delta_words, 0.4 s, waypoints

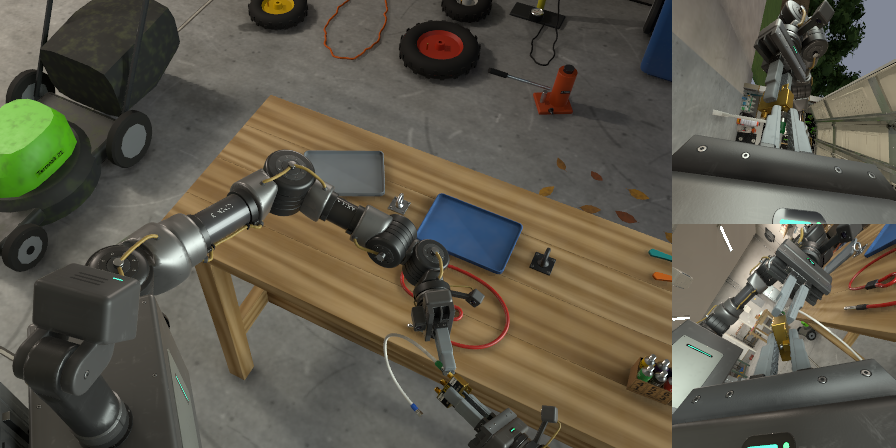R 195 1078 442, -66 0 75, 57 64 51, 16. L 185 1063 488, 11 3 -99, -4 -100 -4, 11. Camera 2046, -1 80 60, 100 1 0

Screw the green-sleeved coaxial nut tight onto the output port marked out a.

R left 1 up 1 away 1 tipaway 0 close 16 L left 4 up 7 near 4 tipaway 31 tipright 36 close 3
